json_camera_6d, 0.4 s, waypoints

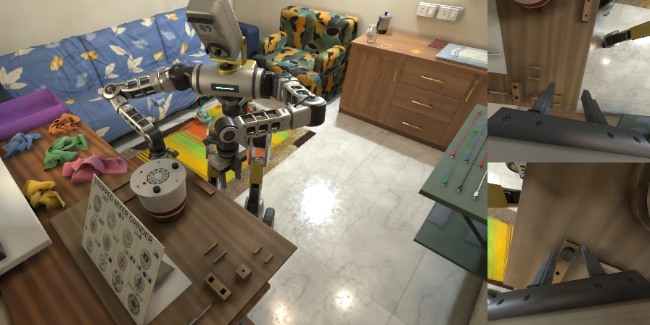R -362 47 1301, 4 75 67, -11 66 -74, 49. L -43 60 961, 4 74 67, 75 -46 47, 51. Base. Camera 927, -3 -75 -67
{"right": {"position": [-0.362, 0.047, 1.301], "rotation": [0.993, 0.048, -0.106, -0.110, 0.665, -0.739], "gripper": 0.049}, "left": {"position": [-0.043, 0.060, 0.961], "rotation": [-0.657, -0.486, 0.577, 0.753, -0.459, 0.471], "gripper": 0.051}, "base": [0.000, 0.000, 0.000]}

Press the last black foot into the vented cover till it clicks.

{"right": {"position": [-0.362, 0.047, 1.301], "rotation": [0.993, 0.049, -0.104, -0.111, 0.662, -0.742], "gripper": 0.009}, "left": {"position": [-0.043, 0.060, 0.961], "rotation": [-0.657, -0.486, 0.577, 0.753, -0.459, 0.471], "gripper": 0.051}, "base": [0.000, 0.000, 0.000]}
